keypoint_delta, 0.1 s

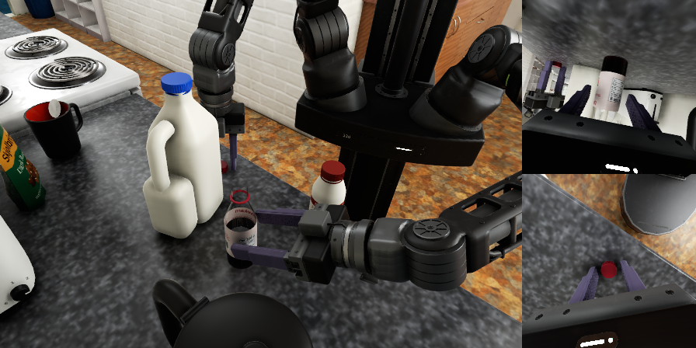R -83 494 616, 0 100 0, 100 0 5, 45. L -6 432 361, -83 37 42, -45 0 -89, 70. Camera 512, 1 65 76, 100 -2 0

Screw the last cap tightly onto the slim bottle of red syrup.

R500504501500499499500499499 L484511508500500499500500499
